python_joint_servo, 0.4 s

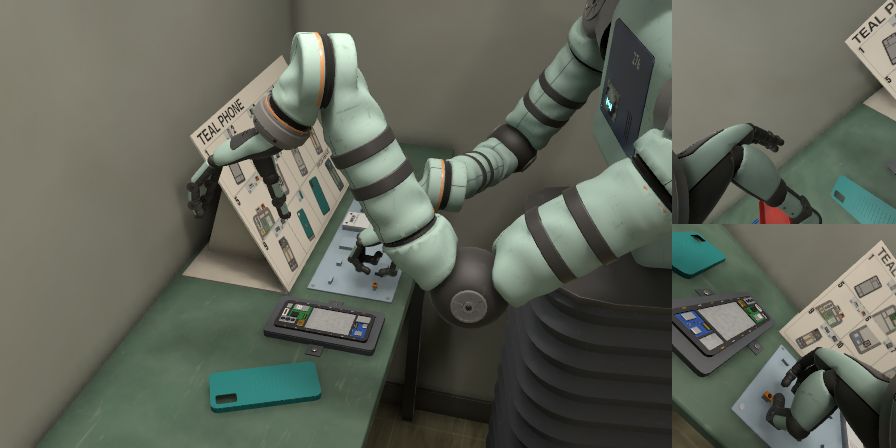R joints 23 20 -53 110 31 -113 106, 385 -63 30, 0 -1 -100, 99 -16 0, 5, tips 15 27 90, 15 52 92, 6 36 62. L joints 47 7 4 105 61 -145 67, 535 188 284, 0 0 -100, -100 0 0, 81, tips 13 10 103, 18 -89 104, 3 -90 105. Torso joints 356. Base. Camera 346 899 695, 9 -86 -51, -99 -11 1
right.servo_j([0.409, 0.347, -0.930, 1.916, 0.548, -1.971, 1.851])
right.gripper.move(0.005)
right.move_thumb(0.015, 0.027, 0.090)
right.move_index(0.015, 0.052, 0.092)
right.move_middle(0.006, 0.036, 0.062)
left.servo_j([0.817, 0.120, 0.071, 1.826, 1.059, -2.533, 1.170])
left.gripper.move(0.081)
left.move_thumb(0.013, 0.010, 0.103)
left.move_index(0.018, -0.089, 0.104)
left.move_middle(0.003, -0.090, 0.105)
torso.move(0.356)
base.move(0.000, 0.000, 0.000)

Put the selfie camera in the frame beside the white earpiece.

right.servo_j([0.422, 0.374, -0.985, 1.873, 0.506, -1.882, 1.869])
right.move_index(0.015, 0.052, 0.091)
right.move_middle(0.005, 0.036, 0.061)
left.servo_j([0.818, 0.119, 0.072, 1.827, 1.060, -2.536, 1.171])
